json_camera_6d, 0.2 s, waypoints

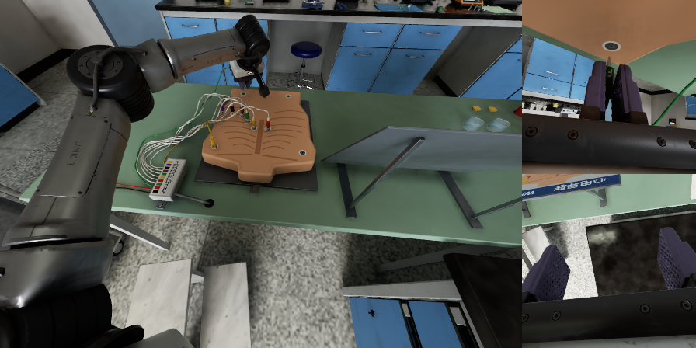R 565 -37 61, 2 16 99, 100 5 -3, 94. L -60 -323 613, -21 11 97, -92 32 -23, 11. Camera 428, 0 -56 -83
{"right": {"position": [0.565, -0.037, 0.061], "rotation": [0.051, -0.986, 0.160, 0.998, 0.047, -0.030], "gripper": 0.094}, "left": {"position": [-0.060, -0.323, 0.613], "rotation": [0.340, 0.940, -0.034, -0.917, 0.324, -0.232], "gripper": 0.011}}

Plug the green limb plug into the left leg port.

{"right": {"position": [0.565, -0.038, 0.061], "rotation": [0.051, -0.986, 0.159, 0.998, 0.047, -0.030], "gripper": 0.094}, "left": {"position": [-0.060, -0.321, 0.616], "rotation": [0.343, 0.939, -0.034, -0.917, 0.327, -0.229], "gripper": 0.000}}
